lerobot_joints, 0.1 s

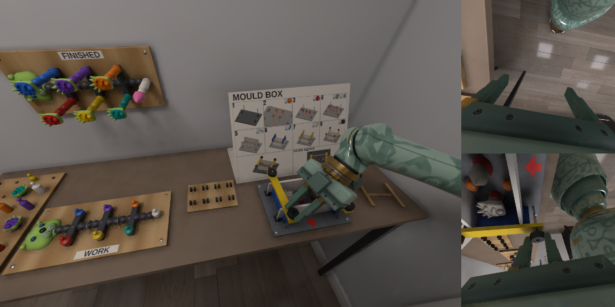R joints 34 74 -28 131 133 -88 -31, 348 -223 101, -11 60 -79, -98 -19 0, 25. L joints 5 130 -47 139 89 -28 128, 252 436 34, 1 -2 -100, -99 13 -1, 110. Torso joints 245. Base. Head -14 43. Camera 187 -20 484, 71 -18 -68, -25 -97 0
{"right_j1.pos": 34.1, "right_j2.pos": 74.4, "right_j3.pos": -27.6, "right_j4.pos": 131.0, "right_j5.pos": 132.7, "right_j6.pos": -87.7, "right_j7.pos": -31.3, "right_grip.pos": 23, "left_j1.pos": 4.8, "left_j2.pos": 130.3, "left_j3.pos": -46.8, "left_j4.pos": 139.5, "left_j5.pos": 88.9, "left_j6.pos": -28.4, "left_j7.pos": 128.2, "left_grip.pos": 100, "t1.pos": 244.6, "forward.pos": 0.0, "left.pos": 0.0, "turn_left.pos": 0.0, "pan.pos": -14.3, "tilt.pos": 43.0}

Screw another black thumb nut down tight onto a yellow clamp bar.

{"right_j1.pos": 32.8, "right_j2.pos": 74.4, "right_j3.pos": -27.8, "right_j4.pos": 130.9, "right_j5.pos": 131.5, "right_j6.pos": -86.9, "right_j7.pos": -32.3, "right_grip.pos": 0, "left_j1.pos": 4.8, "left_j2.pos": 130.3, "left_j3.pos": -46.8, "left_j4.pos": 139.5, "left_j5.pos": 88.8, "left_j6.pos": -28.4, "left_j7.pos": 128.2, "left_grip.pos": 100, "t1.pos": 244.6, "forward.pos": -0.1, "left.pos": 0.0, "turn_left.pos": 0.0, "pan.pos": -14.3, "tilt.pos": 43.0}
